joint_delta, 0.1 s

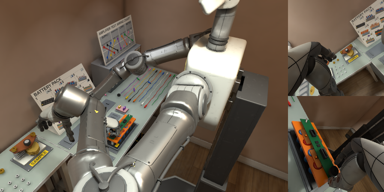R joints 76 -6 -115 38 -59 87 18, 461 92 100, -1 1 -100, -83 -56 0, 22, tips 14 24 134, 16 78 136, 7 47 80, -11 44 72. L joints -15 98 6 144 53 -58 65, 464 402 423, 0 0 -100, -100 0 0, 104, tips 9 10 133, 25 -112 135, 7 -113 135, -11 -113 131. Torso joints 930. Base. Camera -19 739 1013, 33 -71 -62, -89 -46 5

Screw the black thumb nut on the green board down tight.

R497487528498428527459500t500500500i500500500m500500500r500499499 L501501502500503500500500 T499 B500500500
